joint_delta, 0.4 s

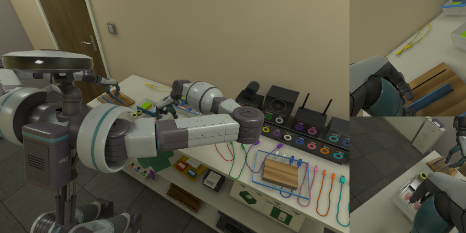R joints 112 64 -94 121 103 -56 -41, 560 -178 92, 1 -8 -100, -1 100 -8, 71, tips 21 -5 153, 21 120 155, 9 54 93. L joints 129 66 -121 110 66 -33 34, 725 312 58, 4 -3 -100, -91 40 -4, 14, tips 21 -40 153, 30 -75 154, 6 -75 154. Torso joints 429. Base. Camera -327 -601 943, 70 29 -65, 35 -94 -5

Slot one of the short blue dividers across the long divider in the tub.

R500500500500500500500499t500500500i500500500m500500500 L490499502500479504513499t500500500i500500500m500501500 B500500500
